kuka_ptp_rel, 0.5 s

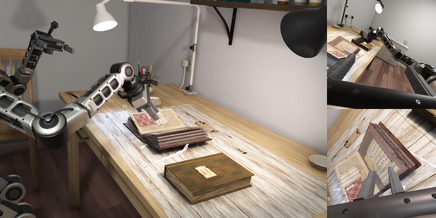R joints 62 55 -38 89 -125 81 54, 597 -384 136, 64 -4 -76, -43 -84 -32, 28. L joints 45 30 -9 121 -76 69 -3, 384 62 303, 12 -99 -7, -96 -14 24, 110. Torso joints 236. Camera 31 -1240 516, 54 77 -33, 83 -55 7

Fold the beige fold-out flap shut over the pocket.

R: PTP_REL {A1 1.76, A2 -0.01, A3 0.16, A4 0.30, A5 0.86, A6 2.59, A7 -0.06}
R: GRIP(68.5)
